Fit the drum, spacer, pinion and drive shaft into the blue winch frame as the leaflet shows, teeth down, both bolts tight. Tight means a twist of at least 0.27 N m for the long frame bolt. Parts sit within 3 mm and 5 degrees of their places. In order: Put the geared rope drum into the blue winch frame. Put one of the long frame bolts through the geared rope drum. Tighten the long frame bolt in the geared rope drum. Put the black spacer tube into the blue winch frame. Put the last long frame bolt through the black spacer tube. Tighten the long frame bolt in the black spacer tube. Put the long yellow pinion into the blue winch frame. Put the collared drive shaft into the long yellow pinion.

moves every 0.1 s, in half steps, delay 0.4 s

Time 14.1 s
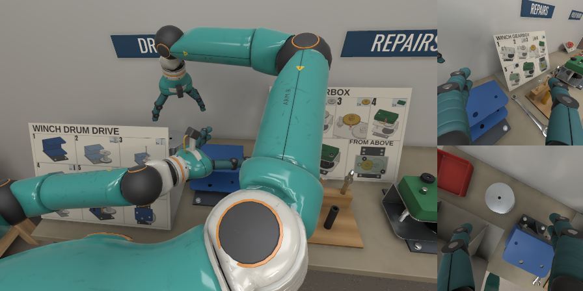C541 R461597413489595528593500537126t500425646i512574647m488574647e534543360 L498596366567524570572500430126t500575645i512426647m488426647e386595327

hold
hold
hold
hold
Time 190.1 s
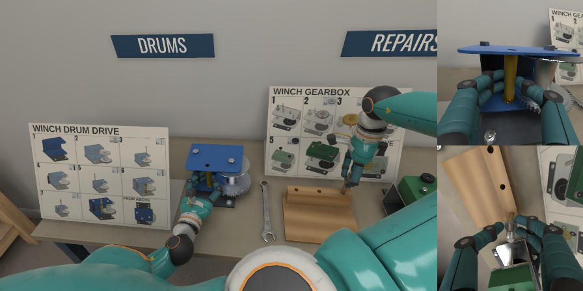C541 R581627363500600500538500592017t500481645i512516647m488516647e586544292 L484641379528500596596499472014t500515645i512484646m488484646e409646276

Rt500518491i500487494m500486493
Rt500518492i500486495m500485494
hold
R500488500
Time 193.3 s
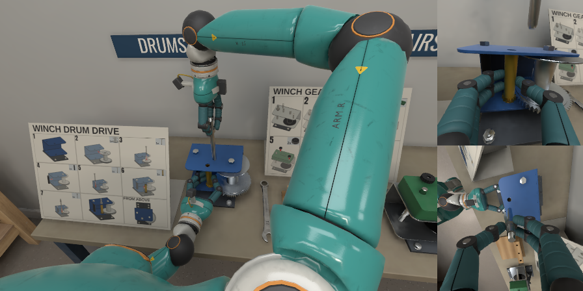C541 R488590380501600500530500595011t500484645i512512646m488513646e545530333 L484641379528500596596499472014t500516645i512485646m488484646e410646276

hold
hold
R499506503e496498501
R497514503e494498502
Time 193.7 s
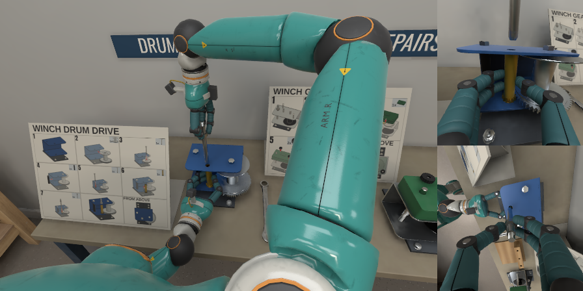C541 R484594381500600500530500595011t500484645i512512646m488513646e543532335 L484641379528500596596499472014t500516645i512485646m488484646e410646276

R497516503
R500514500
R499516498
R500514500
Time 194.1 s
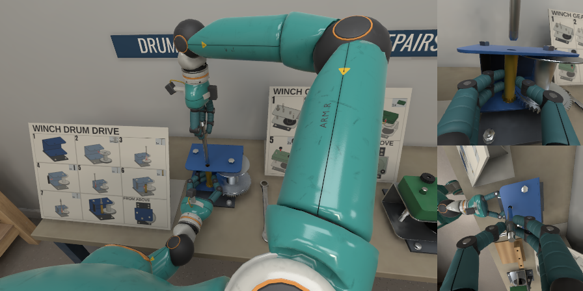C541 R484595381500600500530500595011t500484645i512512646m488513646e542531336 L484641379528500596596499472014t500516645i512485646m488484646e410646276

hold
hold
hold
R501516497
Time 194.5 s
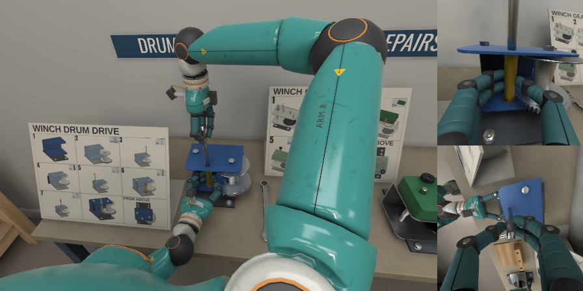C541 R484598382500600500530500595011t500484645i512512646m488513646e542532336 L484641379528500596596499472014t500516645i512485646m488484646e410646276

R503534495
R503544495
R501544497
R501548496
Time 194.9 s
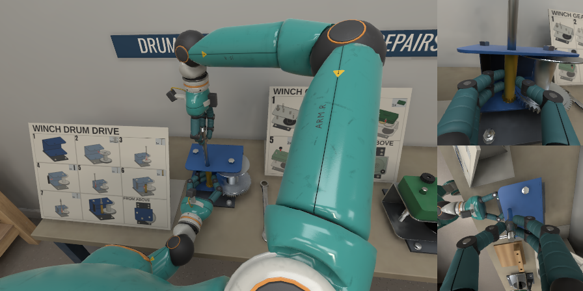C541 R484599382500600500530500595011t500484645i512512646m488513646e542533336 L484641379528500596596499472014t500516645i512485646m488484646e410646276

R501550496
R501544497
R502536499i500486494
R502526499
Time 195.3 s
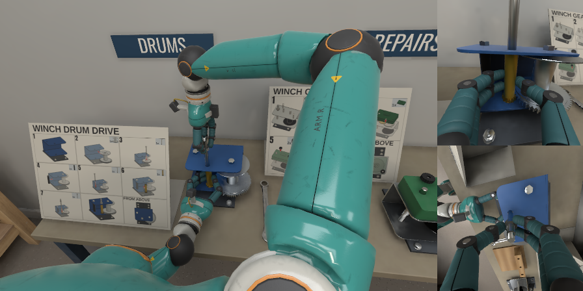C541 R484608381500600500530500595011t500484645i512512646m488513646e543537338 L484641379528500596596499472014t500516645i512485646m488485646e410646276

R499518498e496500501
R499516498
R501514497
hold
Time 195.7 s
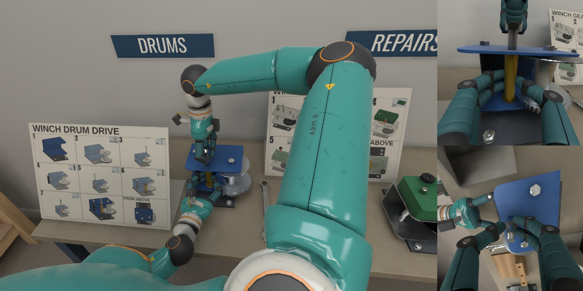C541 R484618381500600500530500595011t500484645i512512646m488513646e543541339 L484641379528500596596499472014t500516645i512485646m488484646e410646276

hold
hold
R499500498t500513495i500489496m500489496 Lt500488495i500513495m500509497
Rt500504499i500496499m500496499 Lt500496499i500504499m500503499
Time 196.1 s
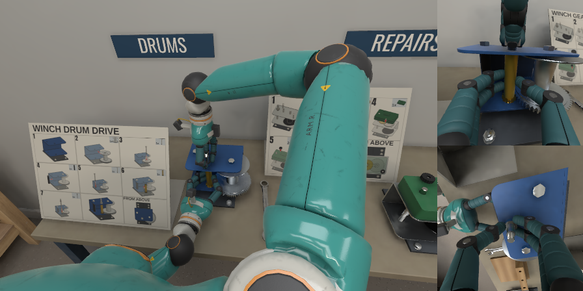C541 R484622381500600500530500595011t500484645i512512646m488513646e542542340 L484641379528500596596499472014t500516645i512485646m488484646e410646276

Rt500499500i500501500m500501500 Lt500501500i500499500m500499500
Rt500498500i500502500m500502500 Lt500502500i500498500m500498500
Rt500497500i500503500m500503500 Lt500503500i500497500m500497500
Rt500496500i500504500m500504500 Lt500504500i500496500m500496500
Rt500492500i500511499m500511499 Lt500508500i500492500m500492500
Rt500494500i500512499m500509499 Lt500507500m500494500
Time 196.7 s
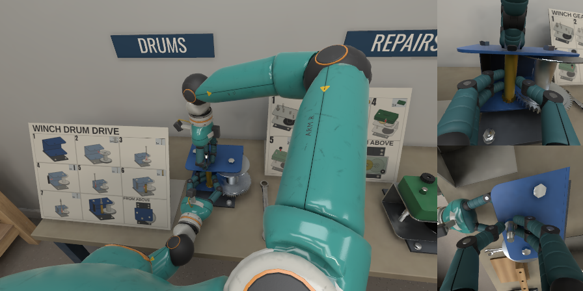C541 R484622381500600500530500595014t500483645i512513647m488514647e542542340 L484641379528500596596499472016t500517645i512484646m488483646e410646276

Ri500507500m500506500 Lt500505500
Lm500498500
R501496502t500499500i500499500 L499500498t500501500
R501480502i500499500 L495500485
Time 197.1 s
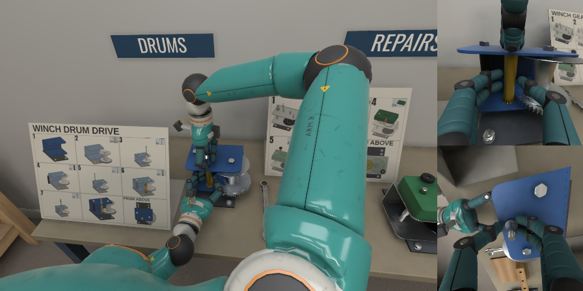C541 R484622381500600500530500595024t500478645i512519647m488519647e542542340 L484641379528500596596499472026t500522645i512479646m488479646e410646276

R500462500 L491498467
R500446500504500501500 L487496456e479512469
R502438499509500503500 L486496450
R501442497518500504500 L484494444
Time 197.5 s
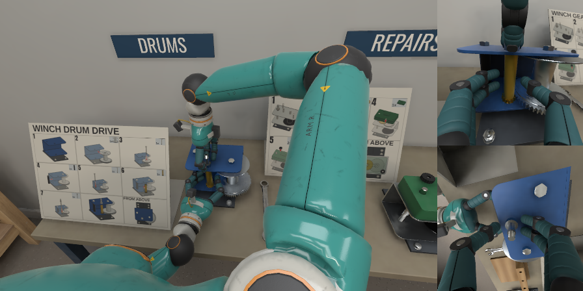C541 R484622381500600500530500595034t500474645i512526647m488525647e542542340 L484641379528500596596498472035t500527645i512474646m488475646e410646276

R501452497528500508500 L484490440
R501460497532500508500 L484486440
R501464497532500508500 L486484446e479506461
R499468498528500508500 L489488460
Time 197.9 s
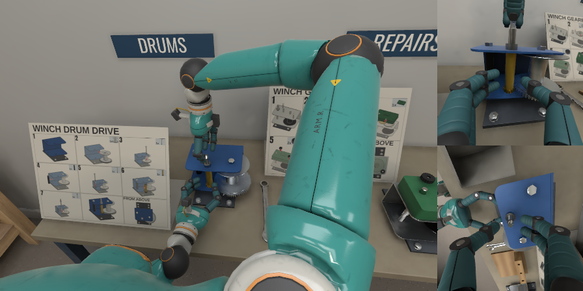C541 R484611381499600504530497595034t500474645i512525646m488525647e545537337 L482640370528500596596498472035t500527645i512474646m488474646e406648269

R499474498523500507500 L494492475
R499482498516500505500 L496498489
R499488498511500503500 L499498496
hold
